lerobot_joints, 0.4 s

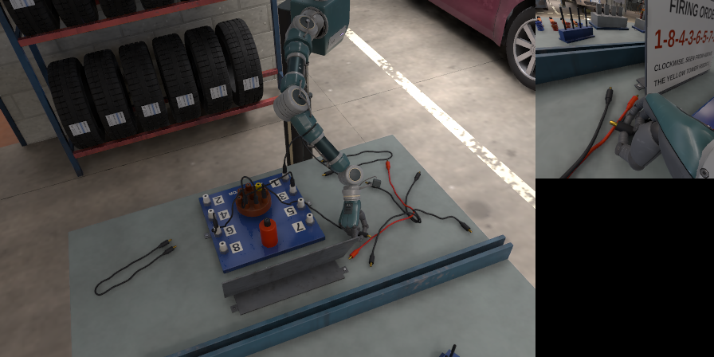R joints 59 62 -104 67 -153 41 -31, 552 -556 -7, 44 4 -90, 9 -100 0, 3, tips 17 33 106, 18 58 107, 7 44 66, -10 40 60, -21 40 54. Torso joints 859. Base. Camera 1004 -1534 1283, -48 55 -68, 80 59 -9
{"j1.pos": 59.0, "j2.pos": 62.4, "j3.pos": -103.9, "j4.pos": 66.7, "j5.pos": -152.8, "j6.pos": 41.3, "j7.pos": -31.2, "grip.pos": 3, "thumb_x.pos": 17.5, "thumb_y.pos": 33.2, "thumb_z.pos": 106.2, "index_x.pos": 18.4, "index_y.pos": 58.2, "index_z.pos": 106.8, "middle_x.pos": 6.6, "middle_y.pos": 43.5, "middle_z.pos": 65.8, "ring_x.pos": -9.7, "ring_y.pos": 39.8, "ring_z.pos": 59.7, "little_x.pos": -21.1, "little_y.pos": 39.7, "little_z.pos": 54.0, "t1.pos": 859.3, "forward.pos": 0.0, "left.pos": 0.0, "turn_left.pos": 0.0}

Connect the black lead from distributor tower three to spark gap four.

{"j1.pos": 66.2, "j2.pos": 67.5, "j3.pos": -106.6, "j4.pos": 74.5, "j5.pos": -149.8, "j6.pos": 45.1, "j7.pos": -35.0, "grip.pos": 0, "thumb_x.pos": 19.5, "thumb_y.pos": 49.4, "thumb_z.pos": 97.6, "index_x.pos": 21.7, "index_y.pos": 43.0, "index_z.pos": 98.2, "middle_x.pos": 6.6, "middle_y.pos": 43.7, "middle_z.pos": 64.6, "ring_x.pos": -9.8, "ring_y.pos": 39.9, "ring_z.pos": 58.2, "little_x.pos": -21.1, "little_y.pos": 40.7, "little_z.pos": 52.0, "t1.pos": 859.3, "forward.pos": 0.1, "left.pos": -0.2, "turn_left.pos": 0.0}
